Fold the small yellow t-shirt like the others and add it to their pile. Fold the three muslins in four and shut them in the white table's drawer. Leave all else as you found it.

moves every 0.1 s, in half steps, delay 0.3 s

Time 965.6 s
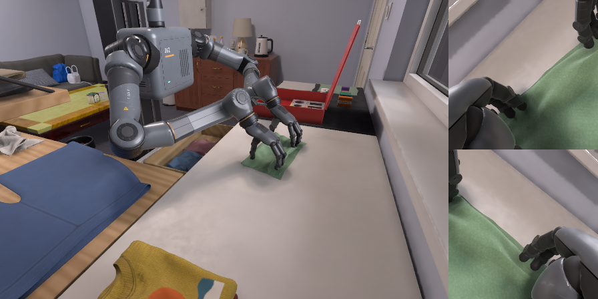C528 R542604426502600499587497450081t517498623i528595625m506595625r483595621e439572399 L565605465501600499422502563088t517506624i528401625m506401624r483401621e536551572

hold
R501494502 L500496500
R501472502 L500474500
R502456499501496502500t500502500i500499500m500499500r500499500 L497458499497504499500i500502500m500501500r500502500
R504466495501482502500 L492464502499516498500m500501500
R509482495501472502500t500503500i500497500m500497500r500497500 L486478504500526500500t500498500i500503500m500503500r500502500
R512488493500468500500t500506501m500498500 L486486504501530502500t500494500m500502500r500503500
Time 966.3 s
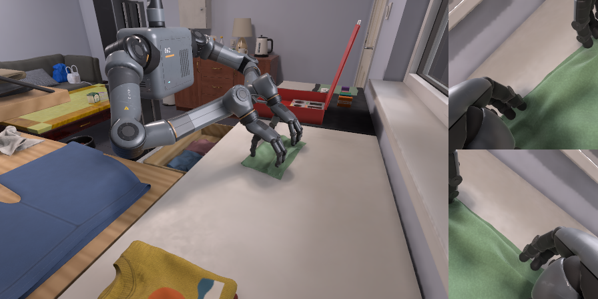C528 R542598426502600499587498451081t517498623i528595625m506595625r483595621e440571398 L565600465501600498423502563085t517503624i528402625m506403624r483401621e536549573

R512490493500466500500t500502500i500499500m500499500r500499500 L486488504501530502500t500499500i500501500m500501500r500500499
R510490494500466500500t500504500i500498500m500499500r500498500 L484488505500530500500t500498500i500501500m500501500r500504500
R510490494500468500500t500511500i500494500m500497500r500497500 L484488505500530500500t500488501i499507501m500505500r500505500
R509490492500468500500t500501500i500497500 L484488505500530500500t500497500i500503500m500504500r500503500
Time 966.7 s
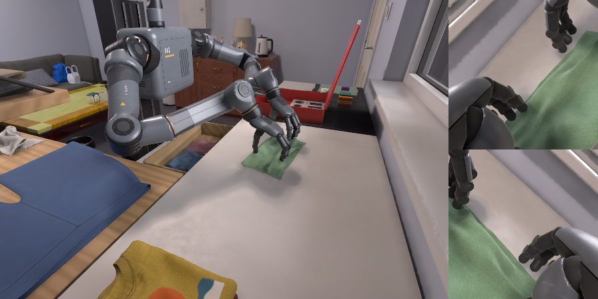C528 R545595425501600499596499473073t517503624i528593625m506593625r483593621e439566394 L562596466501600499438501578078t517499624i528405625m506405624r483404621e537545577

R512490493500468500500t500506500i500496500m500497500r500497500 L484488505500530500500t500498499i500503499m500505500r500505500e504468511
R512490493501468502500t500497500i500499500m500497500 L484488505501530502500t500502499i500502499e504466511
R510490494503466501500t500499500i500498500m500496500r500497500 L486488504501530502500t500498500i500504500m500505500r500505500e502476508
R512488493502468499500 L486488504500530500500t500492500i500505500m500503500e501482506
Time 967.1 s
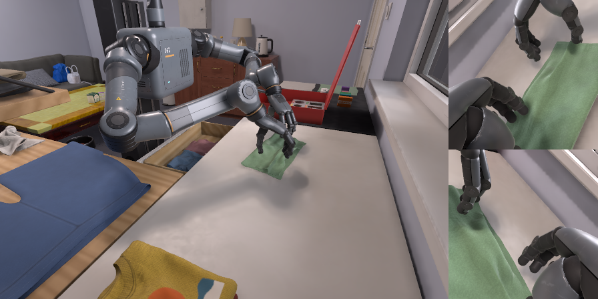C528 R547593423501600499600499498065t517508624i527588625m506590625r484590621e439561391 L558594467501600499458502591069t517495624i528409625m506409624r483409621e537539580

R511490496500468500500t500501500i500498500m500498500r500497500 L485488502500530500500t500499500i500502500m500501500r500501500e504478502
R511494503500466500500t500504500i500498500 L485494495501530502500t500497500i500502500m500501500r500501500
R511498510500466500500t500499500i500499500r500499500 L486498488501532502500t500501500m500502500r500502500
R512498512500466500500t500503500i500498500m500498500r500499500 L484500484500532500500i500502500
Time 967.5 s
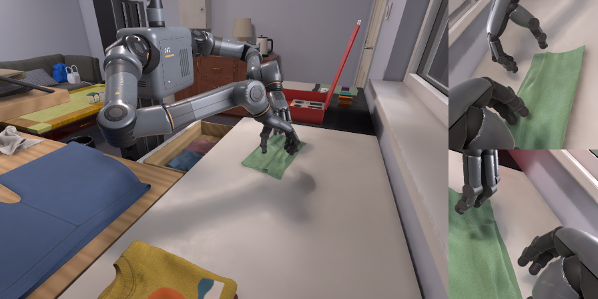C528 R549591422500600500597500524062t517507624i527586625m506586625r484587621e441557389 L555591468500600499480501598060t517490624i527414624m506413624r484413621e538534581

R512498512500466500500t500509500i500494500m500496500r500498500 L484500484500532500500t500499500i500502500m500502500r500502500
R512498512500466500500t500500499i500499500m500499500 L485500486500532500500t500496500i500503500m500501500
R512498512500466500500t500499500i500499500m500499500r500498500 L485498483500532500500t499500500i500501500
R512498512500466500500i500501500 L486500485500530500500t500496500i500502500m500501500r500501500
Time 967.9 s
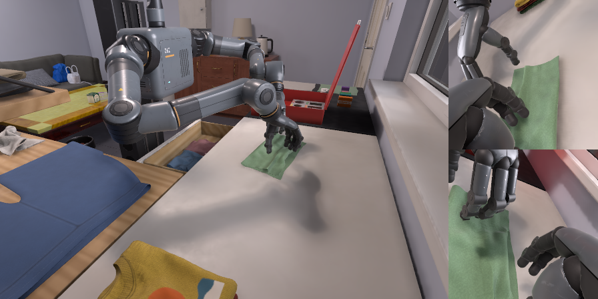C528 R552590424500600500587500549056t517511624i527583625m506584625r484585621e446554389 L551591465500600500504500600059t517491624i527416625m506415624r484415621e540532577

R512498512500466500500t500500501i500499500m500498500r500498500 L485500486500530500500t499500500i500501500
R512498512500466500500t500501500r500499500 L484498484500532500500t500498500i500502500r500502500
R509498511500470500500 L487498487500528500500t500501500i500501500m500502500
R504500507500484500500 L493500492500516500500
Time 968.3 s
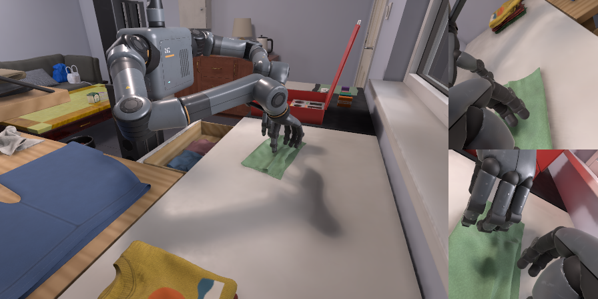C528 R555590427500600501572500570056t517511624i527582625m506583625r484583621e453553390 L548591461500600500528500596055t517488624i527418625m506416624r484416621e541533571

R501500502 Li500499500
hold
hold
R506510510499496498500 L496510489500504500500
